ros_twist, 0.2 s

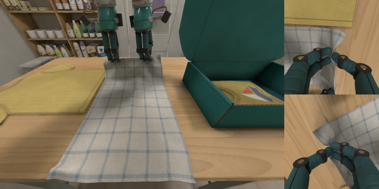R 572 -22 83, 0 -14 -99, -93 37 -6, 0, tips 0 -5 143, 12 6 144, -12 6 145. L 568 104 81, 0 0 -100, 100 0 0, 0, tips 0 8 143, 12 -8 145, -12 -7 145. Base. Head 0 40. Camera 193 0 209, 77 0 -64, 0 -100 0

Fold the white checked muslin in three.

right_twist: {linear: {x: -0.055, y: 0.000, z: 0.026}, angular: {x: 0.00, y: 0.00, z: 0.00}}
right_gripper: {position: 0.000}
right_thumb: {thumb_x: 0.000, thumb_y: 0.000, thumb_z: 0.000}
right_index: {index_x: 0.000, index_y: 0.000, index_z: 0.000}
right_middle: {middle_x: 0.000, middle_y: 0.000, middle_z: 0.000}
left_twist: {linear: {x: -0.058, y: 0.000, z: 0.024}, angular: {x: 0.00, y: 0.00, z: 0.00}}
left_gripper: {position: 0.001}
left_thumb: {thumb_x: 0.000, thumb_y: 0.000, thumb_z: 0.000}
left_index: {index_x: 0.000, index_y: 0.000, index_z: 0.000}
left_middle: {middle_x: 0.000, middle_y: 0.000, middle_z: 0.000}
cmd_vel: {linear: {x: 0.000, y: 0.000}, angular: {z: 0.00}}
head: {pan: 0.00, tilt: 0.00}
